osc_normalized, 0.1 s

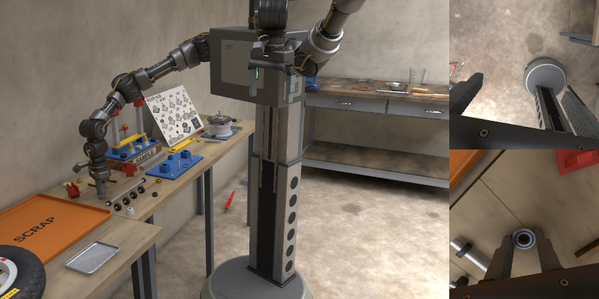R 559 -398 17, 0 0 -100, -15 -99 0, 30. L 448 374 540, 0 0 -100, 0 -100 0, 110. Base. Camera 1314 1018 785, -68 -64 -35, -68 73 0

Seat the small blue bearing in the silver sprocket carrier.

[0.001, 0.000, 0.100, 0.000, 0.000, 0.000, 1.00, 0.000, 0.000, 0.000, 0.000, 0.000, 0.000, -1.00, 0.000, 0.000, 0.000]
